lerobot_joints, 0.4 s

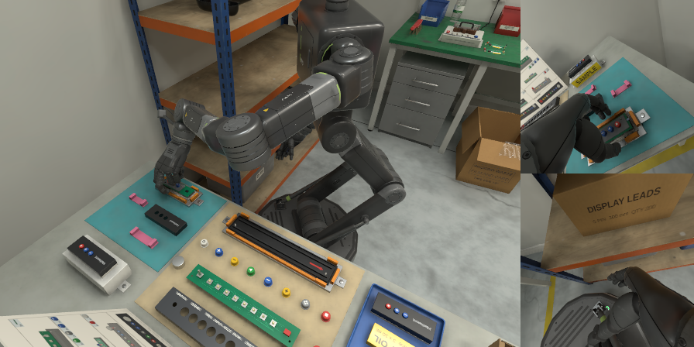R joints -46 6 8 82 88 -14 1, 72 -258 508, 36 66 -66, 42 -75 -51, 96, tips 15 -12 123, 21 106 124, 4 106 125, -13 107 122, -28 104 102. L joints 81 35 -100 98 45 -93 120, 513 208 839, 1 -1 -100, -63 -78 0, 53, tips 15 -12 124, 23 -80 125, 6 -80 125, -10 -40 65, -22 -40 57. Torso joints 292. Base. Camera 315 911 1502, -7 -73 -68, -99 11 -1
{"right_j1.pos": -45.7, "right_j2.pos": 6.0, "right_j3.pos": 8.3, "right_j4.pos": 81.8, "right_j5.pos": 88.0, "right_j6.pos": -13.5, "right_j7.pos": 1.2, "right_grip.pos": 100, "right_thumb_x.pos": 15.0, "right_thumb_y.pos": -12.1, "right_thumb_z.pos": 123.1, "right_index_x.pos": 21.1, "right_index_y.pos": 105.7, "right_index_z.pos": 124.2, "right_middle_x.pos": 4.0, "right_middle_y.pos": 106.3, "right_middle_z.pos": 125.3, "right_ring_x.pos": -12.5, "right_ring_y.pos": 106.7, "right_ring_z.pos": 121.6, "right_little_x.pos": -28.1, "right_little_y.pos": 104.4, "right_little_z.pos": 102.2, "left_j1.pos": 81.1, "left_j2.pos": 35.1, "left_j3.pos": -99.7, "left_j4.pos": 98.2, "left_j5.pos": 45.3, "left_j6.pos": -92.8, "left_j7.pos": 120.1, "left_grip.pos": 55, "left_thumb_x.pos": 15.4, "left_thumb_y.pos": -12.1, "left_thumb_z.pos": 124.3, "left_index_x.pos": 23.5, "left_index_y.pos": -80.3, "left_index_z.pos": 125.1, "left_middle_x.pos": 6.1, "left_middle_y.pos": -80.3, "left_middle_z.pos": 125.2, "left_ring_x.pos": -10.3, "left_ring_y.pos": -40.4, "left_ring_z.pos": 64.8, "left_little_x.pos": -22.0, "left_little_y.pos": -39.9, "left_little_z.pos": 56.8, "t1.pos": 292.1, "forward.pos": 0.0, "left.pos": 0.0, "turn_left.pos": 0.0}

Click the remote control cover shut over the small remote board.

{"right_j1.pos": -45.8, "right_j2.pos": 6.0, "right_j3.pos": 8.3, "right_j4.pos": 81.8, "right_j5.pos": 88.0, "right_j6.pos": -13.5, "right_j7.pos": 1.2, "right_grip.pos": 100, "right_thumb_x.pos": 14.9, "right_thumb_y.pos": -12.0, "right_thumb_z.pos": 123.1, "right_index_x.pos": 21.1, "right_index_y.pos": 105.6, "right_index_z.pos": 124.2, "right_middle_x.pos": 3.9, "right_middle_y.pos": 106.3, "right_middle_z.pos": 125.3, "right_ring_x.pos": -12.6, "right_ring_y.pos": 106.7, "right_ring_z.pos": 121.6, "right_little_x.pos": -28.2, "right_little_y.pos": 104.3, "right_little_z.pos": 102.2, "left_j1.pos": 81.3, "left_j2.pos": 35.2, "left_j3.pos": -99.6, "left_j4.pos": 98.5, "left_j5.pos": 45.5, "left_j6.pos": -93.0, "left_j7.pos": 120.0, "left_grip.pos": 57, "left_thumb_x.pos": 15.4, "left_thumb_y.pos": -12.0, "left_thumb_z.pos": 124.5, "left_index_x.pos": 23.3, "left_index_y.pos": -81.2, "left_index_z.pos": 125.0, "left_middle_x.pos": 6.1, "left_middle_y.pos": -81.1, "left_middle_z.pos": 125.2, "left_ring_x.pos": -10.4, "left_ring_y.pos": -40.5, "left_ring_z.pos": 65.4, "left_little_x.pos": -21.1, "left_little_y.pos": -39.1, "left_little_z.pos": 59.2, "t1.pos": 292.2, "forward.pos": -0.1, "left.pos": -0.1, "turn_left.pos": 0.0}
